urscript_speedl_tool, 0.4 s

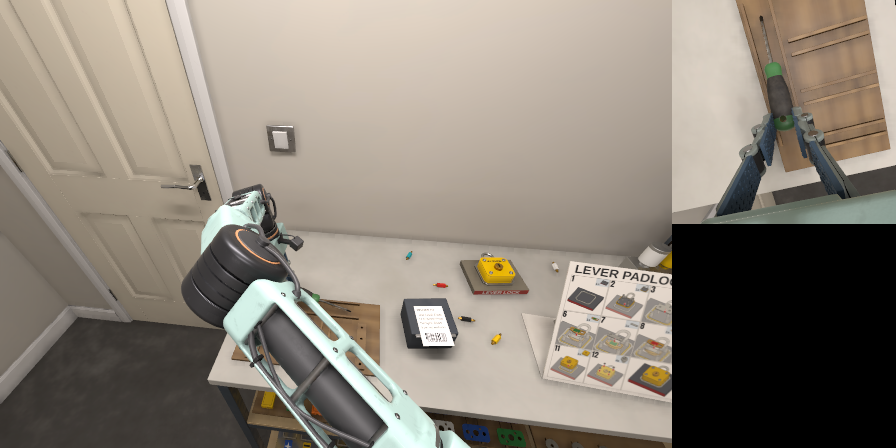R -130 665 546, 20 98 -3, -12 -1 -99, 25. Base. Camera 773, 0 63 77, 100 0 0

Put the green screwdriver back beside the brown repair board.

speedl(in_tool([-0.051, -0.001, 0.087, 0.00, -0.18, -0.01]), a=5)
rq_move(255)
set_base([0.000, 0.000, 0.000])
